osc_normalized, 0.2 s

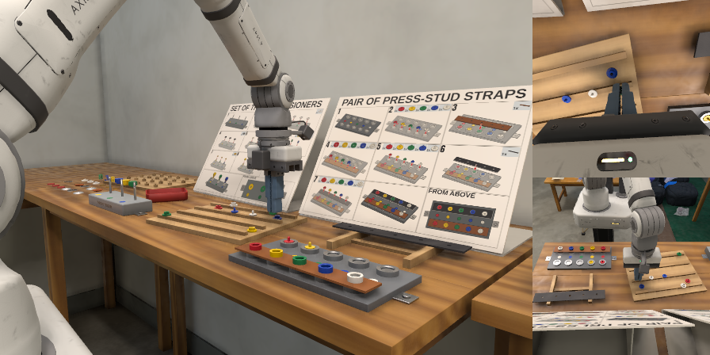R 601 218 43, 0 0 -100, 6 -100 0, 3. Camera 65 -409 212, 63 77 -13, 77 -64 -2

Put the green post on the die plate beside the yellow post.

[-0.035, -0.091, 0.138, 0.000, 0.000, 0.000, 1.00]
